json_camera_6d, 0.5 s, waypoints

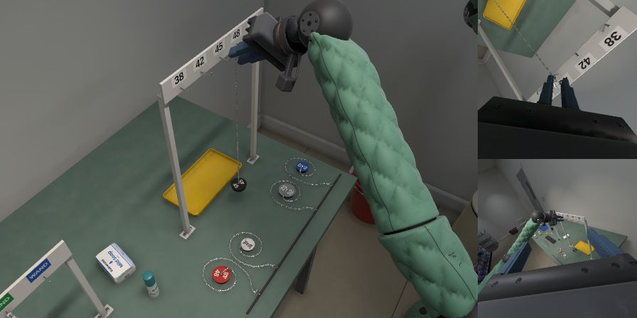R 469 -492 790, -90 41 -12, -36 -57 74, 110. L 1 -209 804, -67 4 74, -70 -38 -61, 16. Camera 1755, -1 -68 -73
{"right": {"position": [0.469, -0.492, 0.790], "rotation": [-0.237, -0.709, -0.665, -0.360, -0.571, 0.737], "gripper": 0.110}, "left": {"position": [0.001, -0.209, 0.804], "rotation": [-0.261, 0.924, -0.280, -0.697, -0.382, -0.607], "gripper": 0.016}}

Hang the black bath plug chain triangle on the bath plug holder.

{"right": {"position": [0.469, -0.492, 0.791], "rotation": [-0.236, -0.708, -0.665, -0.361, -0.572, 0.737], "gripper": 0.110}, "left": {"position": [-0.012, -0.204, 0.822], "rotation": [-0.261, 0.924, -0.280, -0.697, -0.381, -0.608], "gripper": 0.013}}
